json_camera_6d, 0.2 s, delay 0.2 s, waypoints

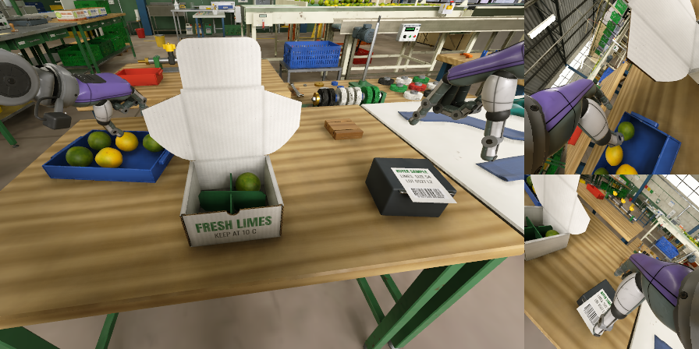R 287 -63 356, 0 79 62, -39 -57 72, 72, tips 15 -12 123, 15 106 124, 6 43 75, -10 41 66. L -287 -117 505, -8 41 91, -55 74 -38, 35, tips 15 -12 124, 15 -81 125, 6 -44 74, -10 -40 66. Base. Head -8 38. Camera 363, 0 -79 -62
{"right": {"position": [0.287, -0.063, 0.356], "rotation": [-0.921, 0.239, -0.308, -0.390, -0.570, 0.724], "gripper": 0.072, "thumb": [0.015, -0.012, 0.123], "index": [0.015, 0.106, 0.124], "middle": [0.006, 0.043, 0.075], "ring": [-0.010, 0.041, 0.066]}, "left": {"position": [-0.287, -0.117, 0.505], "rotation": [0.830, 0.532, -0.169, -0.552, 0.739, -0.385], "gripper": 0.035, "thumb": [0.015, -0.012, 0.124], "index": [0.015, -0.081, 0.125], "middle": [0.006, -0.044, 0.074], "ring": [-0.010, -0.040, 0.066]}, "base": [0.000, 0.000, 0.000], "head": [-0.139, 0.663]}

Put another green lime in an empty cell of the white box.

{"right": {"position": [0.287, -0.063, 0.356], "rotation": [-0.921, 0.238, -0.309, -0.390, -0.569, 0.724], "gripper": 0.071, "thumb": [0.015, -0.011, 0.123], "index": [0.015, 0.106, 0.124], "middle": [0.006, 0.043, 0.075], "ring": [-0.010, 0.040, 0.067]}, "left": {"position": [-0.303, -0.135, 0.590], "rotation": [0.834, 0.533, -0.142, -0.545, 0.756, -0.362], "gripper": 0.035, "thumb": [0.015, -0.012, 0.124], "index": [0.015, -0.080, 0.125], "middle": [0.006, -0.043, 0.075], "ring": [-0.010, -0.041, 0.065]}, "base": [0.000, 0.000, 0.000], "head": [-0.141, 0.665]}
